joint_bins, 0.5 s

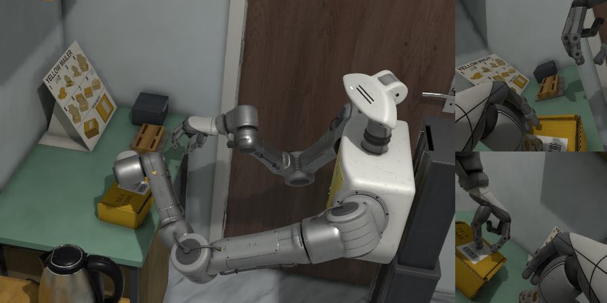R joints 17 29 -16 136 2 -86 32, 593 -269 149, 44 -4 -90, 90 2 44, 16, tips 16 34 134, 26 67 136, 7 67 135, -11 44 71. L joints 63 16 -50 77 73 -48 -3, 711 -161 92, -4 -37 -93, -45 84 -31, 18, tips 16 -35 134, 25 -70 135, 7 -70 135, -11 -44 71. Torso joints 617. Base. Camera 273 1370 1347, 9 -81 -58, -98 -16 8

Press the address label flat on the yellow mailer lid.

127 136 143 130 157 126 125 40 128 128 128 128 128 128 128 128 128 128 128 128 119 130 125 140 118 130 136 53 127 131 129 128 128 128 128 128 128 128 128 128 128 128 128 128
